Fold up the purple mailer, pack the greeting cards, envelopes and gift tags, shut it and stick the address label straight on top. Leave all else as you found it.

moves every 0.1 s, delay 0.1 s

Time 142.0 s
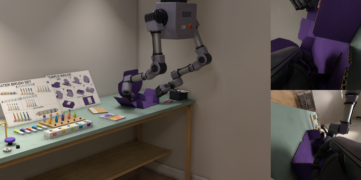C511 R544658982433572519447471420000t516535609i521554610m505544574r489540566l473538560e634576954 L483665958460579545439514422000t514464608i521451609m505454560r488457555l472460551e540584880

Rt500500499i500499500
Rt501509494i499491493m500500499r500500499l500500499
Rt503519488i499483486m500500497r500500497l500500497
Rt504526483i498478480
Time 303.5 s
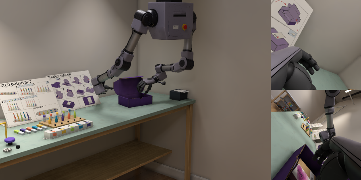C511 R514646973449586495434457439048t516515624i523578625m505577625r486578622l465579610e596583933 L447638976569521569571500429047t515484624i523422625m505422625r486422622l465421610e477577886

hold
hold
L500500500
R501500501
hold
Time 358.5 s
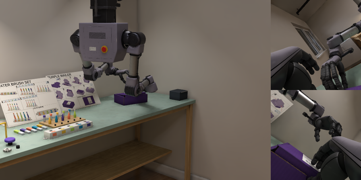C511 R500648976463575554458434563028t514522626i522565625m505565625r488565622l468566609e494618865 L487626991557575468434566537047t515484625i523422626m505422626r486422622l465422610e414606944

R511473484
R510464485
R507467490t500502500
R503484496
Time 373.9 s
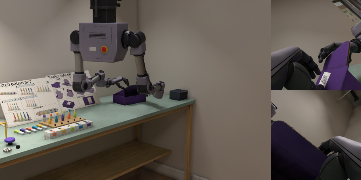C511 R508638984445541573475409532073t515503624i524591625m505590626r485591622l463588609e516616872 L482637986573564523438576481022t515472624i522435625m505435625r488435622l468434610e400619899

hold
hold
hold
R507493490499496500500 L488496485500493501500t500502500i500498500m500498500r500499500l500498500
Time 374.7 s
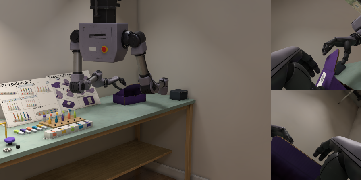C511 R513631976439545565469411533071t515504624i524589625m505590625r486588622l464584611e521616868 L473635976568566533441575471033t515477624i523429625m505429625r487428622l467428610e397618883

R497463501495493495500t500503500i500495500m500495500r500498500l500501499 L481508482499495501500
R489472508496494496500t500504500i500495500r500497500l500502498 L480518480498494502500t500502500
R484483514497495497500m500495500 L481528482498492503500
R482497518498498498500t500505500i500497500m500499500l500501498 L490532491499492503500t500498500
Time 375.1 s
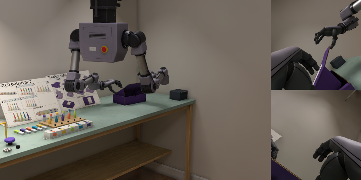C511 R511617977436554555460416535062t515508624i524584625m505585625r486585622l465582611e522615869 L464642969563568537442573465049t515486624i523422625m505423625r486422622l465422610e390614871

R484508518499500498500t500501500i500499500m500499500l500502499 L501532499499493503500
R490507511t500502500i500498500m500499500l500500501 L505524504
Rt500499500i500501500l500500501 L505517504
Ri500501500l500499500 L502512502
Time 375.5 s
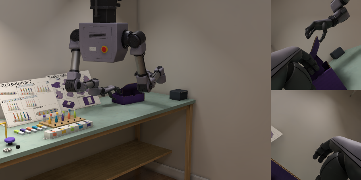C511 R505619983437556554458417536057t515511624i524582625m505583625r486584622l464584610e516615877 L464654969557571542442571459047t515484624i523422625m505423625r486422622l465422610e392613868

L501510501499500500500
L501509501
L500509500
L500507500
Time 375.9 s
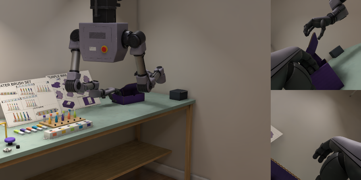C511 R505619983437556554458417536058t515511624i524583625m505583625r486584622l464583609e516615877 L464657969558570541443571459049t515484624i523420625m505421625r486422622l465422610e391614871

Li500503500
Li500504500
Li500505500m500504501
R500498500500499500500 Lr500501500
R501490499500496500500 L501507500i499506500m500505501
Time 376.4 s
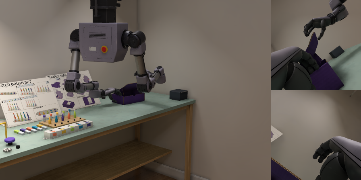C511 R505619983437556554458417536058t515511624i524583625m505583625r486584622l464583609e516615877 L464657969558570542443572459050t515484624i524420625m505420625r486421622l465422610e391614871

R502483500500493500500 L501509500
R498486507500495500500 Li499506500m500506500r500501500
R492496514500498500500 Li499507500
R490507514 Lm500506500r500501500
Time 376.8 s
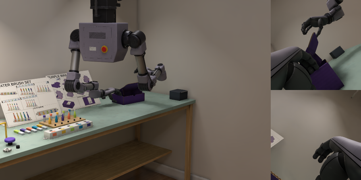C511 R504614985433556549455417533058t515511624i524583625m505583625r486584622l464583609e518613881 L464657969559569542444572460049t515484624i523420625m505420625r486422622l465422610e390614871

R492513510 Li499508500m500507500
R496510505
R499506501 Li499508500m500507500r500501500
R505512495499500499500
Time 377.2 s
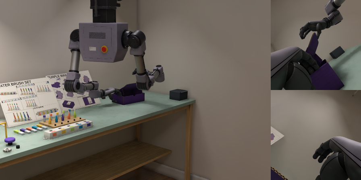C511 R501618989433556549455417533058t515511624i524583625m505583625r486584622l464583609e515612886 L464657969559569542444572460049t515484624i523421626m505421625r486422622l465422610e390614872

R509522490498500498500 L500509499i499509500m500507500
R510529488 Li499509499
R509531489 Lm500507500
R507531492
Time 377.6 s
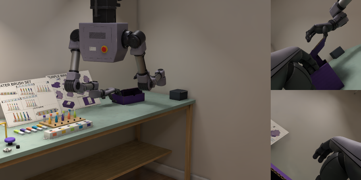C511 R505628985434558548454418534057t515511624i524583625m505583625r486584622l464583609e517613883 L464657969559569542444572460048t515484624i523421626m505421626r486422622l465422610e390614872

R506531494499500498500 Li499509499m500508499
R503531496498500497500 Lr500499500
R500529499497500496500t499497500
R497524501496500495500 Li499509499
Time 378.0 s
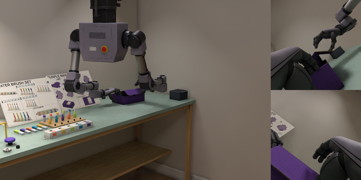C511 R507642983435560547452420535056t515513624i524583625m505583625r486583622l464583609e520612883 L465657969559569542444572460048t515484624i523422625m505422625r486422622l465422610e390614872

R496516504496500495500
R494512506496500494500
R493510507496500494500t500501500 Li499509499
R491508506495500494500m500499501
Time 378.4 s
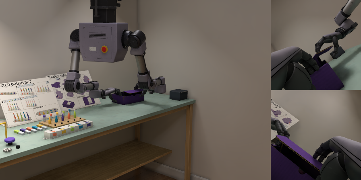C511 R505648985440567544446426539059t515510624i524583625m505584624r486583622l464583609e518611886 L465657970559569543444573460048t515484624i523422625m505422626r486422622l465422610e390614872

R489507507495500493500i500499500m500499502
R488502508495500494500m500501502
R489497508496500496500 Li499510499m500508499
R493498504m500507502 Lr500499500
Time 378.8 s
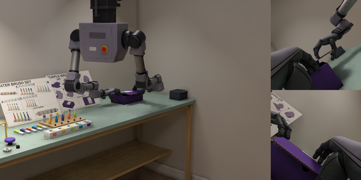C511 R502650988446574540440433544056t515511624i524583625m505580625r486583622l464583609e513611889 L464657970559569543444573460048t515484624i523422625m505421625r486422622l465422610e390614872

Rm500502500
R500499499
Lm500509499
hold
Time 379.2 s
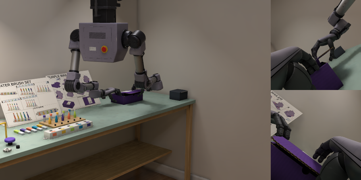C511 R501650989447575539439434545057t515511624i524583625m505583625r486583622l464583609e512611890 L464657970559569543444572460048t515484624i523422626m505421625r486422621l465422610e390614872

hold
Lm500510498
hold
Li499511498
R501501498
Lr500499501
hold
Lr500498501
R501499499500499500500
R507495496502494502500
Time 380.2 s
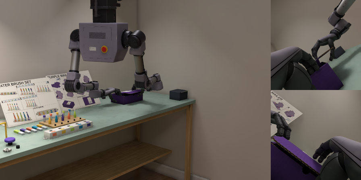C511 R501650988447575539439434545057t515511624i524583625m505583625r486583622l464583609e512611890 L465657970559569543444573460048t515484624i523422625m505422625r487423622l465422610e390614872

R515490493503491504500
R523487486504494506500 Li499511499m500511498r500498500
R524484480504497508500 Lr500497500
R516479484504499507500
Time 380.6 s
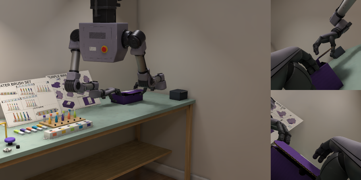C511 R507645985439570537440429536057t515511624i524583625m505583625r486583622l464583609e519609891 L465657970559569543444573460048t515484624i523422625m505422625r487423622l465422610e390614871

R507471493503500506500 Lr500497500
R500473499502500504500
R495480503
R486490512
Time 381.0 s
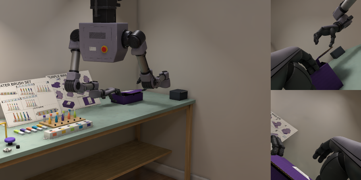C511 R511634981434563540445423532057t515511624i524583625m505583625r486583622l464583609e524610885 L465657970559569542444573460048t515484624i523422625m505422625r486422622l465422610e390614872

R480499518
R485507514
R494512507 Lm500511498
Lm500512498
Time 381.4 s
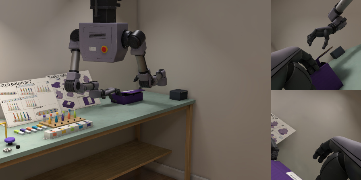C511 R504633988433563540446422532057t515511624i524583625m505583625r486583622l464583609e519609891 L464657970559569542444572460048t515484624i523422625m505421625r486422622l465422610e390614872

R500503499
hold
hold
hold
R495500493500497500500 L500502497
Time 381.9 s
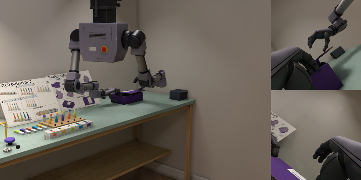C511 R504635988433563540446422532057t515511624i524583625m505583625r486583622l464583609e519608892 L465657970559569542444573460048t515484624i523422625m505422625r486422622l465422610e390614872

R490500488500494501500 L500494497498499502500
R488501486500492501500 L500492496499495502500r500496500
R487500486500492501500 L501493496499491501500
R488499487500492501500t500499500 L501499498500492501500i501494501m500499500r500499500
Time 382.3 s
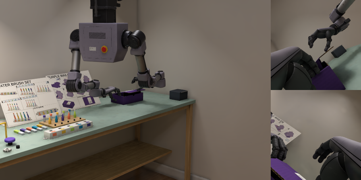C511 R500635983429562534444422527057t515511624i524583625m505583625r486583622l464583609e518609891 L464654969555570545445571456037t515484624i522432624m505432624r486420622l465422610e394613868

R489500487500493501500 L500505499i501491501m500491502r500502500
R493500493500496500500t501499500 L499505500i501491501m500490502
R498501498500498500500 Lr500502500
hold
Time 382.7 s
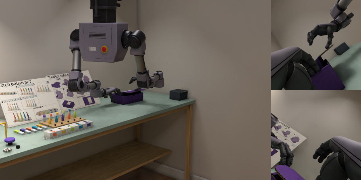C511 R496634979427562528442421522057t515511624i524583625m505583625r486583622l464583609e516610890 L464656968552571547447571453046t515484624i523423625m505424625r486421622l465422610e397612864

Lm500499500
Rt500499500
R500500500
hold
R499500501
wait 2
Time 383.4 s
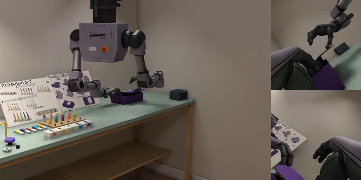C511 R496634979426562528442421522057t515511624i524583625m505583625r486583622l464583609e516610891 L464656968552571547447571453047t515484624i523422626m505422625r486422622l465422610e397612865

Rt499500500
hold
L500501500
L501504500500498500500
L502506501
L501506500
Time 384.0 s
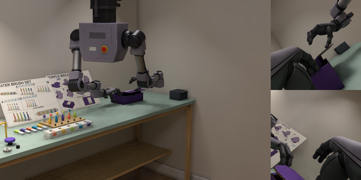C511 R496634979426562528442421522057t515511624i524583625m505583625r486583622l464583609e516610891 L465656968552571548448571452048t515484624i523422626m505421625r486422622l465422610e398612864

L500507500499499500500
L500508500i500502500
L500508499m500503500
L500508500i500504500m500505500
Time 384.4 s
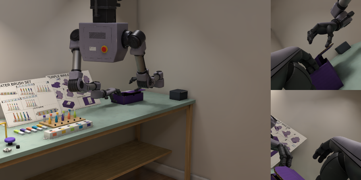C511 R496635979426562528442421522057t515511624i524583625m505583625r486583622l464583609e516610891 L465657968552570549449572452051t515484624i524419626m505419626r486421622l465422610e397612865

Li500505500
Li499506499m500507499
Li499507499m500508499r500502500
R501505499 Li499508500
R502513498500500501500 L500507499i499508500m500509499
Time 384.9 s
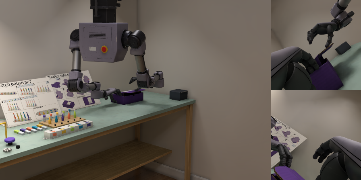C511 R496635979426562528442421522057t515511624i524583625m505583625r486583622l464583609e516610891 L465657969552569550450572452051t515484624i524419625m505419626r486421622l465422610e396612865

R503520497 Lm500509499
R502523498 Li499509499m500510499
R500522499499500497500t500499500
R498518500498500495500
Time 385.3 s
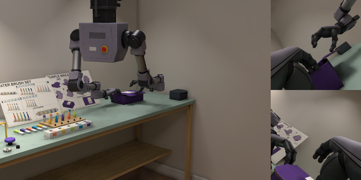C511 R497642979426561528443420521057t515511624i524583625m505583625r486583622l464583609e518608893 L465657969552569550450572452050t515484624i523420625m505420626r486422622l465422610e397612865

R495513502498500494500t501499500 Li499509499m500510498r500501500
R494511503498500493500
R492508505498500493500t501497500 Lm500511498
R491505505497500493500 Li499509500
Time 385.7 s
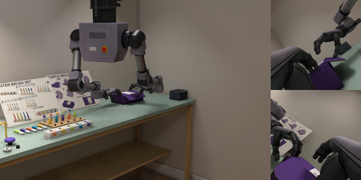C511 R495649980431568526437426524056t515513624i524583625m505583625r486583622l464583609e516608895 L465657969552569550450572452049t515484624i523421625m505420625r487423622l465422610e397612865

R492503504498500495500t500497500
Rt499498500 Lm500511498
hold
Li499510499m500511498r500499500
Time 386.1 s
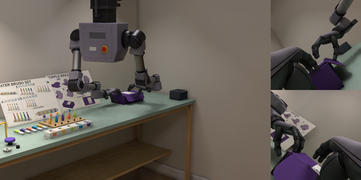C511 R493650981436573524431432526058t516510624i524583625m505583625r486583622l464583609e512607896 L465657969552569550450572452048t515484624i523421626m505421625r487423622l465422610e397612865

Lm500512498
R498500500t498500500
R497499501
R496497502500500499500
R494496504499500498500 Lm500512498
R493492505499500498500t498502500
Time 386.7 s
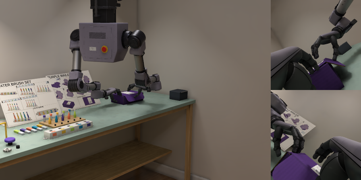C511 R493650982437574524431432526060t515508624i524583625m505583625r486583622l464583609e512608896 L465657969553569550450572452048t515484624i523422626m505421625r486422622l465422610e397612865

R493486505t499504501
R494482504 Lm500512498
R493480504500500500500t500504500
R494484503
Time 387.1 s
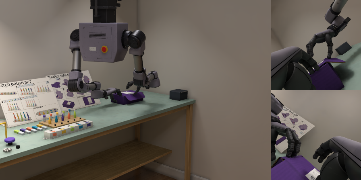C511 R490644984438575523430434527058t514510625i524583625m505583625r486583622l464583609e508608897 L465657969553569550450572452047t515484624i523422626m505422625r486422622l465422610e397612865

hold
hold
Rt500499500
hold
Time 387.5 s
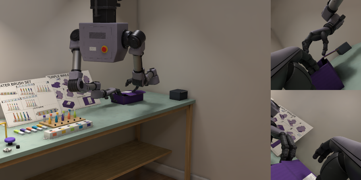C511 R489640985439576523429434527055t514513624i524583625m505583625r486583622l464583609e507608897 L465657969553569550450572452047t515484624i523423625m505422625r486422622l465422610e397612865

Rt501498500
hold
Rt501498500
Lm500512497
Rt500498500
hold
Rt500498500 Li499508498
R500500497t500496500i500501500m500501500r500501500l500501500
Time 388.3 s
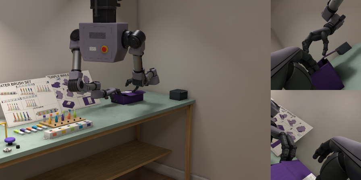C511 R489640985439575523429434527057t515511624i524583625m505583625r486583622l464583609e507608897 L465657969553569550450572452047t515484624i523423625m505422625r486422622l465422610e397612865

R504492491502502504500t500494500i500503500m500503500r500503500l500502500
R509483483503504509500t500496500i500502500m500501500r500501500
R515482475504503511500t500494500i500504500m500504500r500504500l499504500 Li499507500
R518485472505501511500t500497500i500502500m500502500r500502500l500502500
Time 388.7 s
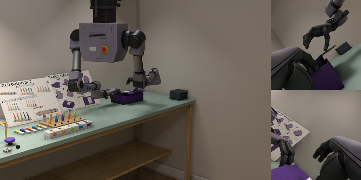C511 R491635980434570528436428527064t515507624i524585625m505585625r486585622l464585609e508610892 L465657969553569550450572452047t515484624i523423625m505422625r486422622l465422610e397612865

R519491472504500511500t500496500i500505500m500505500r500505500l499503499 Li499507500m500512498
R516496476503499509500t500498500m500504500l499503499
R510498485502499506500t500499500
R503499495l500501500
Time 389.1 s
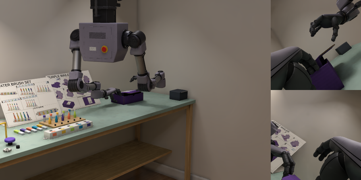C511 R499631970425558531446419523073t515503624i524590625m505590625r485590622l463590608e517614880 L465657969553569550450572452047t515484624i523422625m505422625r486422622l465422610e397612865

hold
Li499507500
R499502499
R498510499
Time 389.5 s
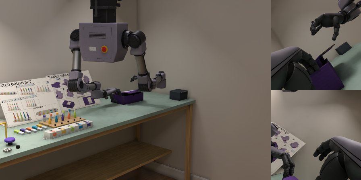C511 R499631969424557531447418522073t515503624i524590625m505591625r485591622l463590609e518614879 L465657969553569550450572452048t515484624i523422626m505422625r486422622l465422610e397612865

R498518500
R496514503
R494507505
R494503505 Li499507499m500513498
